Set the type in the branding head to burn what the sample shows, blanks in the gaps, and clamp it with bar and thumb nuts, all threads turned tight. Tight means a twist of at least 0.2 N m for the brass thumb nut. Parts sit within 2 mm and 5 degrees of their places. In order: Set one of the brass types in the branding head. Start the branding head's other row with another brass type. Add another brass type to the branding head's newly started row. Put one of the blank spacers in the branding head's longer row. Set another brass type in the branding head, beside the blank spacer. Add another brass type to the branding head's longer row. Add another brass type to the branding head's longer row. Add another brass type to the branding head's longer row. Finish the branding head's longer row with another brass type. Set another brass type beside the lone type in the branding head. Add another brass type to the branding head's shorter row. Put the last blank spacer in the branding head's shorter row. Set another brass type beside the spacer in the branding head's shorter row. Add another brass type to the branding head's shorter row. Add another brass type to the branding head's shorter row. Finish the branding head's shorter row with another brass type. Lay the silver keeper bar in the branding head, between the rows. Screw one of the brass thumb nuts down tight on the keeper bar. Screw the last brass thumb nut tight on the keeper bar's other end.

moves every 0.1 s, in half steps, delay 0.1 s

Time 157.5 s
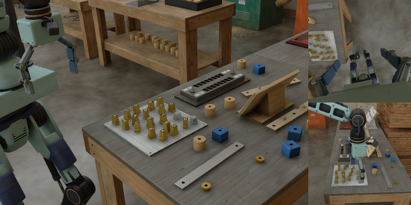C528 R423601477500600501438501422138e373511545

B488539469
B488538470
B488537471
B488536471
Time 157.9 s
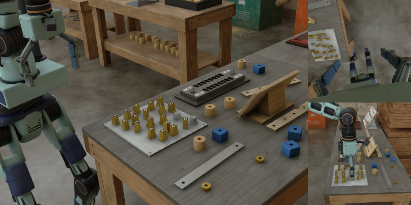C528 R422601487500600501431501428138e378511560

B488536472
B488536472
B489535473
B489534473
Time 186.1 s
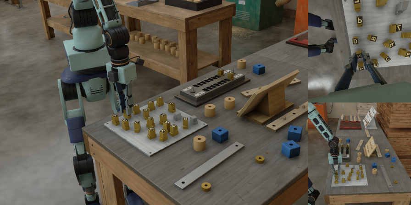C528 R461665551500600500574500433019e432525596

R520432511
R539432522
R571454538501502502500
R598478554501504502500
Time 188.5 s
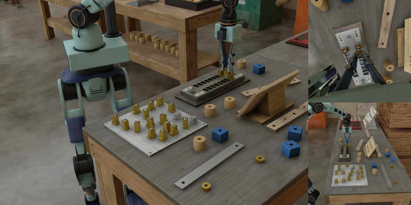C528 R566655609500600500563500422019e487549619

R499512498
R498504501
hold
R500500500
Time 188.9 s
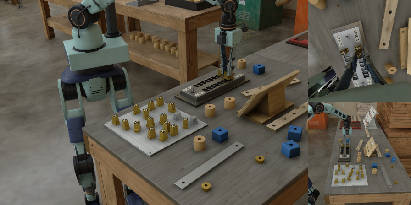C528 R566659609500600500563500422019e488551619

hold
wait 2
R500502500
R500506500
R502508499
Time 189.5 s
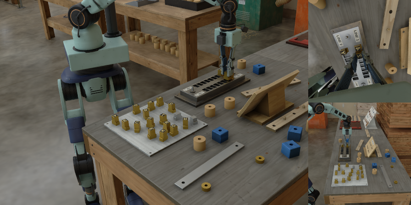C528 R566659609500600500563500422019e488551619

R500508500
R500510500
R500510500
R500510500
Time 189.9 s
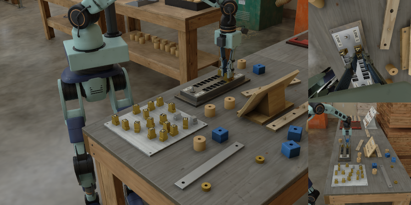C528 R566661609500600500563500422019e488552618

R500508500
R500506500
hold
hold
R500502500500500500510
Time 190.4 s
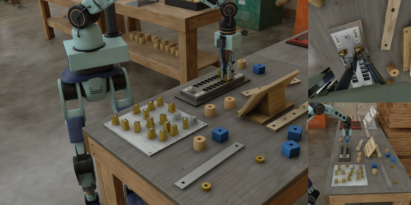C528 R566663609500600500563500422019e489552618

R500502500500500500508
hold
hold
R500498500
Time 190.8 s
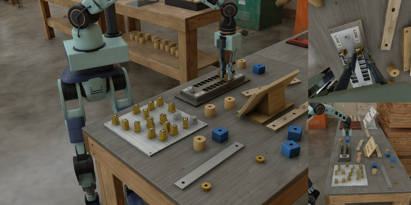C528 R566663609500600500563500422027e489553618

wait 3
R500494500
R500484500
R500470500
R498464494
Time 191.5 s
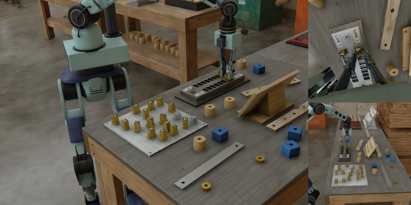C528 R566661609500600500563500422027e488552618

R483466467500502500500
R465476439e472474481
R449488414500504500500
R442496402500506500500
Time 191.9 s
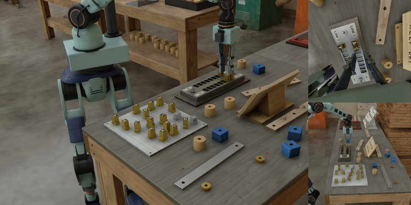C528 R562654602500600500562500422027e484547616

R438500397501508502500
R441500398501508502500
R441500398500508500500
R441500398500508500500
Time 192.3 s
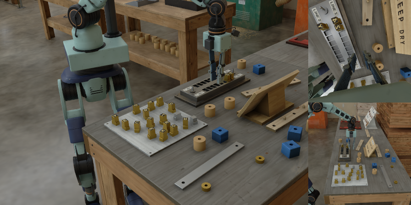C528 R549654580500600500558500419027e476544607

R438500397500508500500
R441500398500508500500
R440500396498508501500
R441502400498508501500
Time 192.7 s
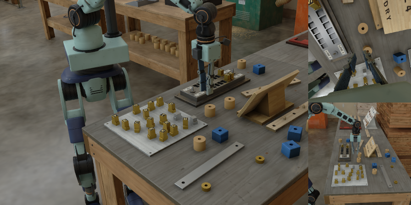C528 R536654558500600501553500415027e469544597

R445508407501506502500
R453518422501504502500
R471528448
R485532475
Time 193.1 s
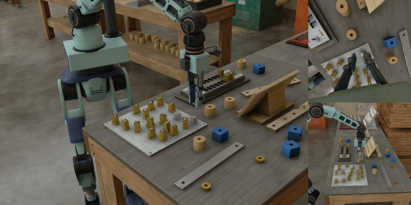C528 R524656538500600501549501413027e464548588

R496522493
R499510498
hold
hold
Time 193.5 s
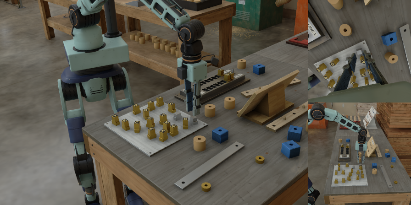C528 R522660535500600500549501413027e464551586

hold
R500514500
R501528502
R501534502500502500500
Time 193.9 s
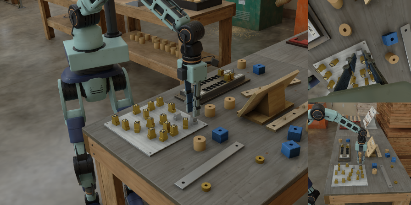C528 R522662535500600500549500413027e464551586

R500528500
R500518500
R500510500
hold
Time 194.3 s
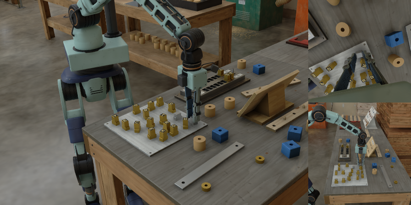C528 R522668535500600500548500412027e465554585

hold
R500500500500500500486
hold
hold
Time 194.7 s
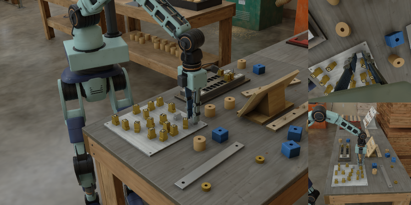C528 R522668535500600500548500412020e465554584

hold
hold
R500500500500500500493
hold
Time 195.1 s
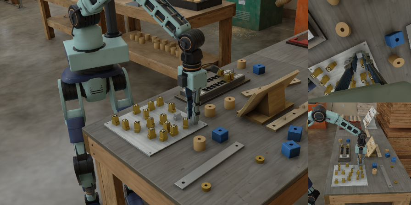C528 R522668535500600500548500412019e465554584

R500500500500500500504
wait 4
R500490500
R500478500
R500458500
R503442503
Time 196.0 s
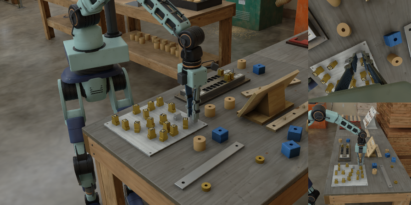C528 R522665535500600500548500412019e465553585

R512430520500498500500
R522430542500496500500
R541454574500494500500
R557478600500492500500
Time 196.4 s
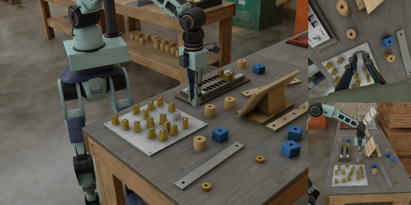C528 R526650541500600500550499413019e463546590

R562494611501492502500
R562496611501492502500
R561498610502492499500
R562500611502492499500
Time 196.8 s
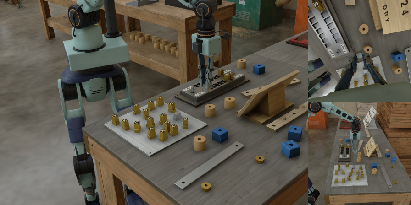C528 R539649565499600499555500416019e469541600

R562498611502492499500
R563498613502490499500
R562500611499490498500
R558506604499492498500
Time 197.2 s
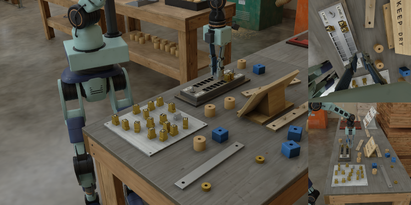C528 R553649589500600500561500420019e476541609

R545518581
R529530552
R513536525502500499500
R505536509
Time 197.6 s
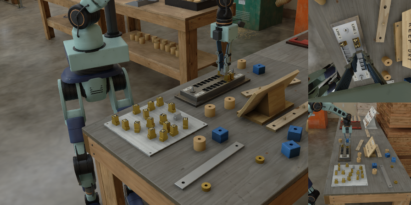C528 R561653605500600500563500422019e483545617

R500530500
R499524498
R499512498
R500504500
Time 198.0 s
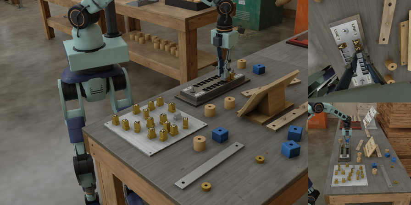C528 R562659605500600500563500422019e485548616

hold
R500500500
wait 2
R500502500
R500508500
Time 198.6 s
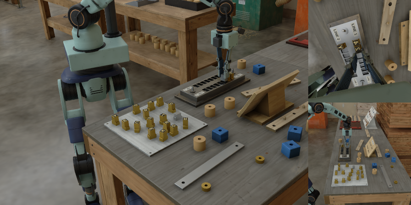C528 R562660605500600500563500422019e485548616

R498512501
R499512502
R500510500
R500510500
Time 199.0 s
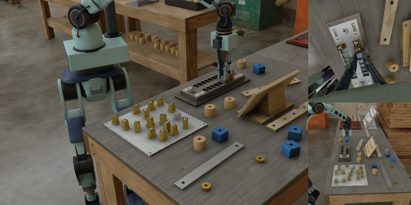C528 R561662605500600500563500422019e486549616

R500510500
R500508500
R500506500
hold
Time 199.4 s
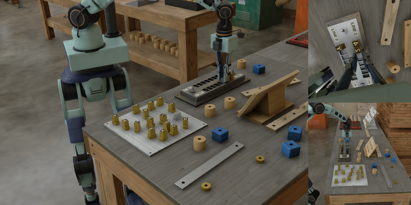C528 R561664605500600500563500422019e486550616

R500502500
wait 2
R500502500500500500510
R500502500500500500508
R500500500
hold
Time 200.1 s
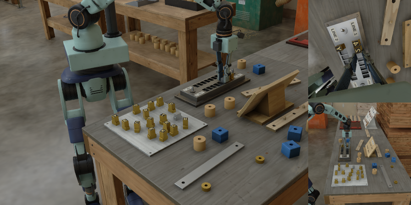C528 R561664605500600500563500422027e487550616

hold
hold
R500494500
R500484500
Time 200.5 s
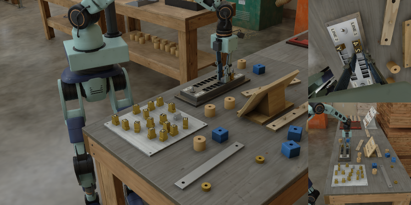C528 R561664605500600500563500422027e486550616

R500472500
R498462494
R481462470500504500500e481474499
R463468440500512500500e472470487
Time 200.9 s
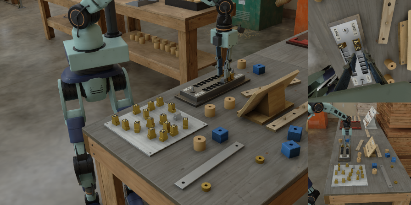C528 R561657604500600500563500422027e485548616

R447482415500522500500e465476470
R438492397500530500500
R435500393501534502500
R435500393501534502500
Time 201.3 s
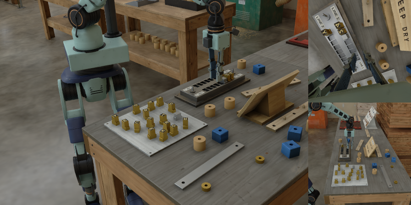C528 R549654585500600500547500412027e477542611

R435500393500534500500
R436500395500534500500
R436500395500534500500
R436500395498534501500
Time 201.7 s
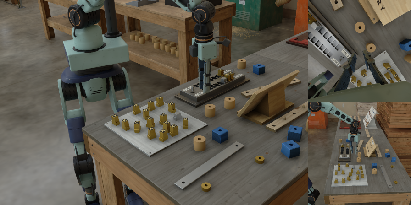C528 R535654562500600500523500403027e470541602

R435500391498536501500
R435502393500534500500
R440508403501528502500
R448516419500522500500
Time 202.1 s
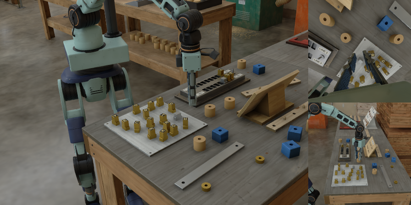C528 R520654539500600500497500400027e465543593

R467526447498514501500
R482534472
R495524491
R501508498
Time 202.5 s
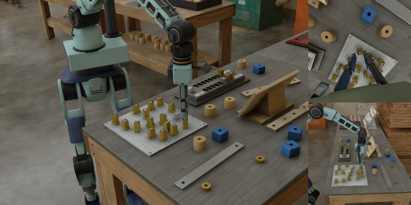C528 R514660529500600500489500401027e463549587

R500502500
hold
hold
hold
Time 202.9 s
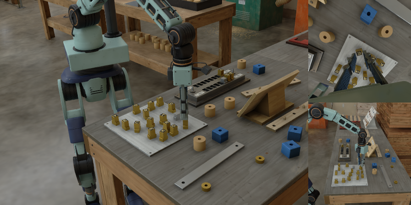C528 R514661529500600500489500401027e463549587

R501512502
R500524500
R500530500
R502524499
